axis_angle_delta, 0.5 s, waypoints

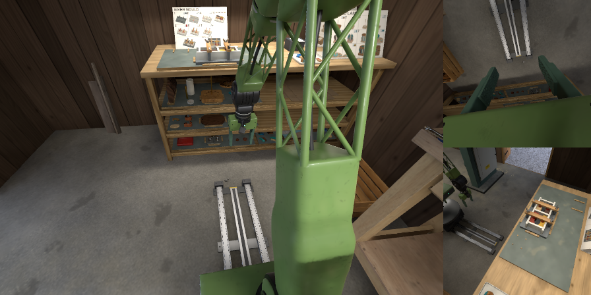R 631 0 705, 0 0 -100, 0 100 0, 80. Base. Camera 23 182 1244, 73 -11 -67, -15 -99 0

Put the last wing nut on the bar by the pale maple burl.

position: 0.5 0.0 -9.7
